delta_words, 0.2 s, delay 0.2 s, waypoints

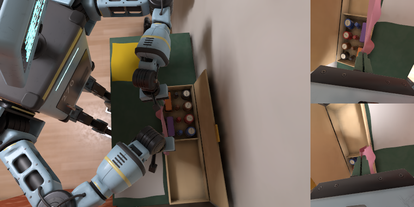R 45 827 33, 29 95 -9, -96 28 -7, 2. L 25 830 230, 29 94 -17, -96 29 -7, 2. Base. Camera 1039, 0 96 27, 100 0 0

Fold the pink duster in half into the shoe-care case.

R right 61 down 1 near 63 tipright 1 close 2 L right 61 down 1 near 63 tipnear 2 tipright 5 close 2 B500500500
